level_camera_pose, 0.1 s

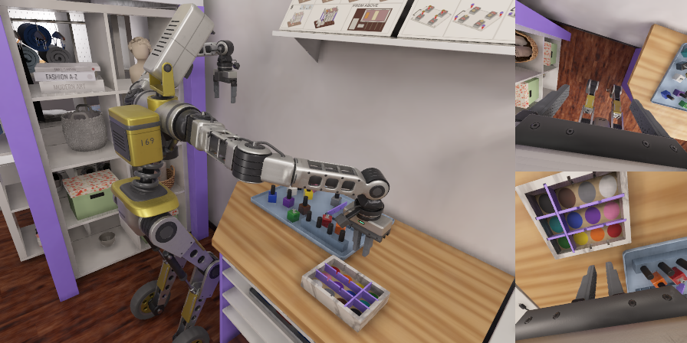R 308 525 642, 10 99 8, -65 0 76, 18. L -133 294 1365, 0 100 0, 69 0 -72, 110. Base. Camera 628, 2 43 90, 100 -5 0
R577631410510599508435500576018 L467573591500600500569500428110 B500500500

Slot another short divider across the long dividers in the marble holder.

R580631423508599507434500575018
